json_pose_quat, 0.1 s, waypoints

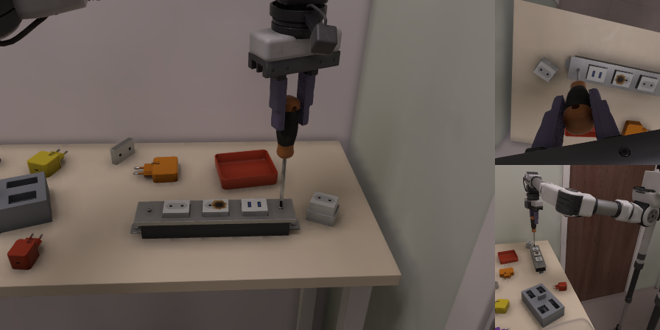R 774 -170 196, -1 0 -100, -71 70 0, 28. Base. Camera 208 -280 474, 81 24 -53, 30 -95 2
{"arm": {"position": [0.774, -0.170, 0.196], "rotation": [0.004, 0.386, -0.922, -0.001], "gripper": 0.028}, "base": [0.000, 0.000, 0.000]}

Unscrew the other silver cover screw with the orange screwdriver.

{"arm": {"position": [0.774, -0.170, 0.199], "rotation": [0.006, 0.411, -0.912, 0.003], "gripper": 0.019}}
